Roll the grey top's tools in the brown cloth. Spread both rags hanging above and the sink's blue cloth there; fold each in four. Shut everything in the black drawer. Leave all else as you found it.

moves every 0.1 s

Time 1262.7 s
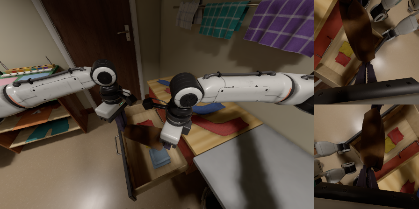C542 R511598299493600503540500592005e591530295 L465598320499600500460500408005e397540288 E500542

R489513496500510502500 L497513511501510502500
R489514496500509502500 L498514511501509501500
R488514497500509502500 L498515510500509501500
R488515498501510501500 L498515510500510501500
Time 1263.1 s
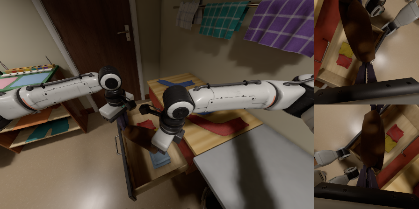C542 R506605298491600504553501585005e588534297 L464605325497600501447499415005e399542289 E500542

R487515497501510501500 L498515510501510501500
R487514497500510502500e489506503 L498515510501510501500
R488514497500510502500 L499514510500510501500
R488515497501509502500 L499514510501510502500
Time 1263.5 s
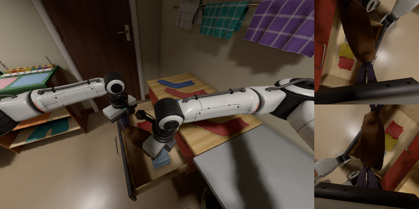C542 R500612297490599506565502576005e582537299 L463612329495600502435498424005e401545290 E500542

R487515497501509502500 L499515509501509502500
R487514497500510502500 L499515509500509501500
R488514497500510502500 L499515510500510501500
R488515498501509502500 L498515510501510501500
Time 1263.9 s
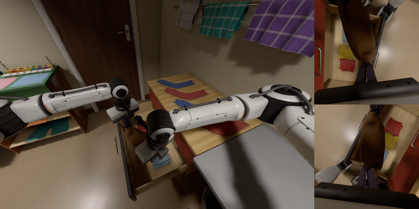C542 R495619295489599508576503565005e577542300 L462619334493600503425497434005e403547291 E500542

R488516498501509502500 L498516509501509501500
R489518498500508502500 L499517508500508501500
R490519499500507502500 L499519507500507502500e507504503
R490520499501507502500 L500520506501507502500
